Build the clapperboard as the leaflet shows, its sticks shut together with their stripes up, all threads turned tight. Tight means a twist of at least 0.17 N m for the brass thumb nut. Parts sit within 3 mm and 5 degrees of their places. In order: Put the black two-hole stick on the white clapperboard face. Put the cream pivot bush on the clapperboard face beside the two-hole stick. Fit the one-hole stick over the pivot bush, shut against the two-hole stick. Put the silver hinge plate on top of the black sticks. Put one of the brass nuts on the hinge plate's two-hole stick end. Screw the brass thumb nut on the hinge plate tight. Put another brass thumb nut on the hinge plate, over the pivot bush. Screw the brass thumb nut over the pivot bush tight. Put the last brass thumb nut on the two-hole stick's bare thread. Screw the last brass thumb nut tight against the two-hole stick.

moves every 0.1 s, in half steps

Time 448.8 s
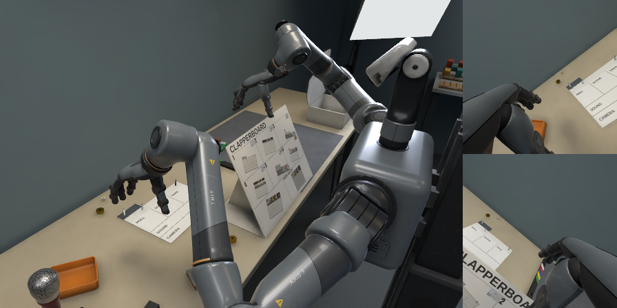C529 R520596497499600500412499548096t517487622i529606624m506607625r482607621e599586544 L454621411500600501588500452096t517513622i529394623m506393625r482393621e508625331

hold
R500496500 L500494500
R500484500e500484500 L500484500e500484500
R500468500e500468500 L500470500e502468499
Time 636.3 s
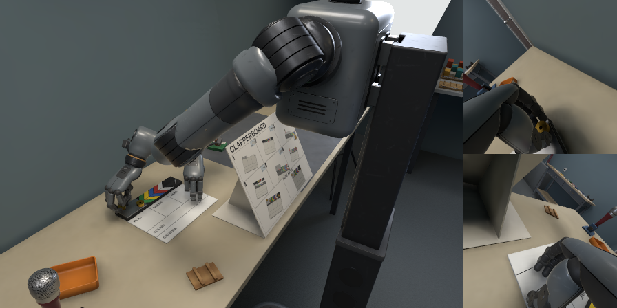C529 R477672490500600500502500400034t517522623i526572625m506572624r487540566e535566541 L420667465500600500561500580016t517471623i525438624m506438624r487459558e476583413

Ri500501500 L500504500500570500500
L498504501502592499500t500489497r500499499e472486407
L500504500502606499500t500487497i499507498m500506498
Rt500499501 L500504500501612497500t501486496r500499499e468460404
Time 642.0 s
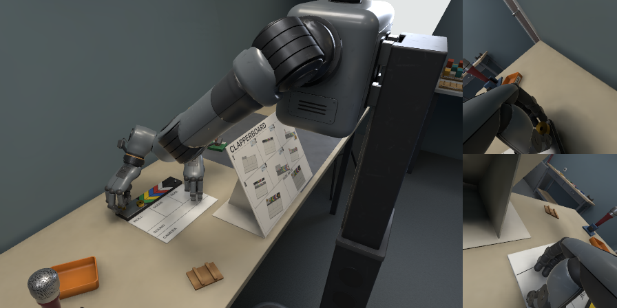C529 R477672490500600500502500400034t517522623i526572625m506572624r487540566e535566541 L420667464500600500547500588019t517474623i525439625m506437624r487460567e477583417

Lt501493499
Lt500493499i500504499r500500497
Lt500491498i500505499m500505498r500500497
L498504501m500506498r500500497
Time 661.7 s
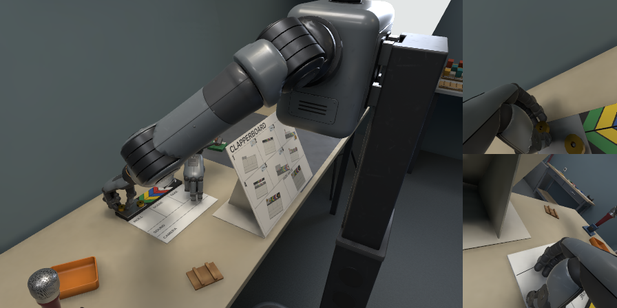C529 R477672490500600501502501400034t517521624i526572625m506572624r487540566e535566541 L420668465500600499595500469016t517471623i525438624m506439624r487458557e468576384

L501504502501614497500
L501504502502614496500
L501506502502614496500
L501504502502614496500
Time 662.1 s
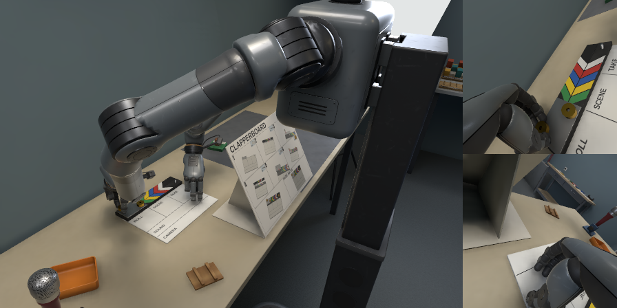C529 R477672490500600501502501400034t517521624i526572625m506572624r487540566e534566541 L420668465500600500540500408016t516471623i525439624m506439624r487458557e460563382

L500504500501612497500e469460583
L500504500501614497500
L500504500499600498500
Rt500499500i500499500 L500502500501574497500
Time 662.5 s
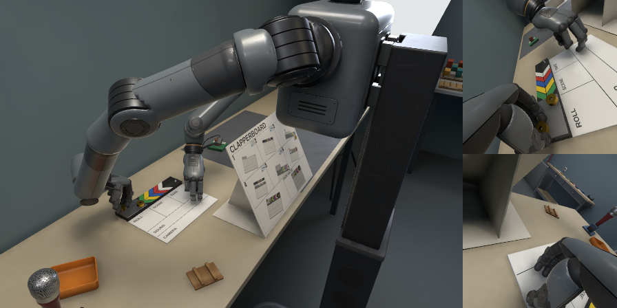C529 R477672490500600501502501400034t517522624i526572625m506572624r487540566e535566541 L421668465499600500465500406016t516472623i525439624m506439624r487458557e457560399

L500502500499546498500
L501502502499520498500
hold
hold
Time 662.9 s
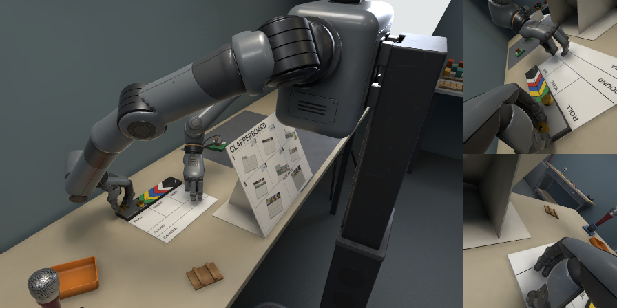C529 R477672490500600500502500400034t517522624i526572625m506572624r487540566e535566541 L421668464500600500452500412016t516472623i525439624m506439624r487458557e459564405

L499500503500498500500t502488497i500504499m500506497
L499498503500494500500t501496499i500501500m500502499
L499498503500484500500t500501500i500499500m500499500
Ri500499500 L498496504500470500500t500501500i500499500m500499500
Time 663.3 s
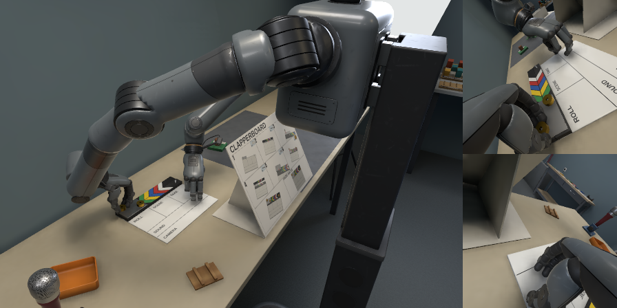C529 R477672490500600500502500400034t517522624i526572625m506572624r487540566e535566541 L421667464500600500458500409019t516473624i525438624m506437625r487458557e458562403

L498496504500448500500t500502500i500498500m500498500
L498496504500428500500t500502500i500497500m500498500
L498498504500408500500t500505500i501494500m500493500r500501502
L496500505498394501500i501493500m500491499r500501505
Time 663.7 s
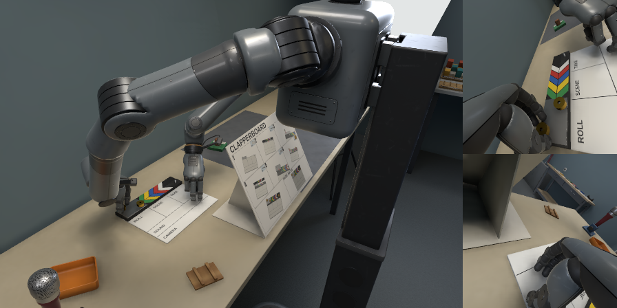C529 R477672490500600500502500400034t517521624i526572625m506572624r487540566e535566541 L421667465501600500515500401027t516476624i525434624m506433625r487458558e456557391

Ri500499500 L496502505498386501500i501494500m500493500r500501505
L495500503499384503500m500497500r500501506
L493500500499386503500i500498500r500501505
L493500500499386503500e538566507
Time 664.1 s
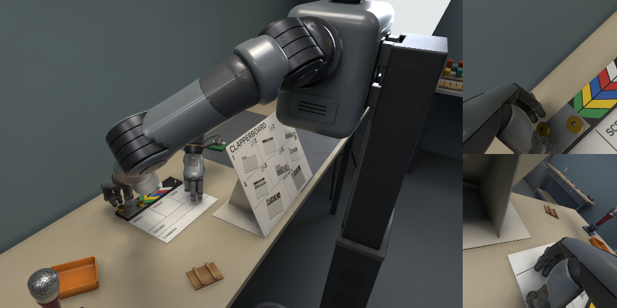C529 R477672490500600500502500400034t517521624i526572625m506572624r487540566e535566541 L420667465501600500584499445034t516478624i526429624m506428625r487460565e464568379

L494502501498386501500r500500502
L495502503497384502500r500500501
L498504501497384502500r500500501e528552579
L500502500498384501500
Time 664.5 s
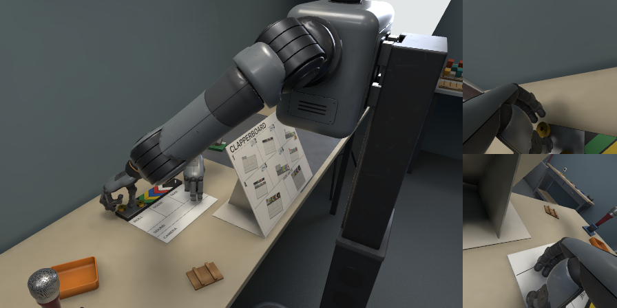C529 R477672490500600500502500400034t517521624i526572625m506572624r487540566e534566541 L420667465501600501596499527034t516479624i526428624m506428625r487460566e470580390

L497502499498384501500
L499504498497390502500e532520615
L500504500497412502500
Rt500501500 L501504502497436499500
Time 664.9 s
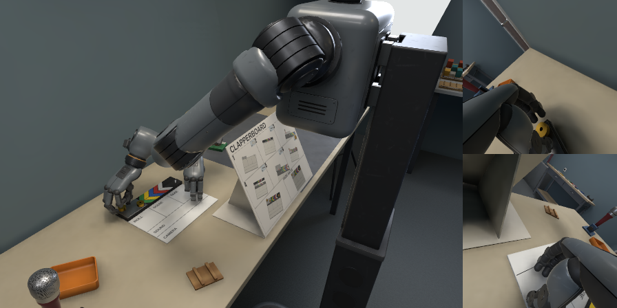C529 R477672490500600500502500400034t517521624i526572625m506572624r487540566e535566541 L420667464500600500555500583034t516479624i526428624m506428625r487460567e476584411

L502504499497466499500
hold
L500502500500498500500
hold
